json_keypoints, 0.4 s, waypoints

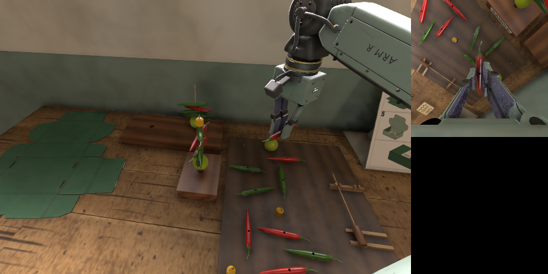R 647 -115 1054, -1 0 -100, 74 68 -1, 12. Base. Camera 240 12 1357, 75 11 -65, 15 -99 0
{"arm": {"points": [648.6, -115.2, 1174.3, 635.7, -126.0, 1054.4, 659.2, -104.5, 1054.2]}, "base": [0.0, 0.0, 0.000]}

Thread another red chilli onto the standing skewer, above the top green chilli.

{"arm": {"points": [711.6, -30.4, 1210.4, 697.9, -35.8, 1090.4, 724.6, -24.3, 1090.3]}}
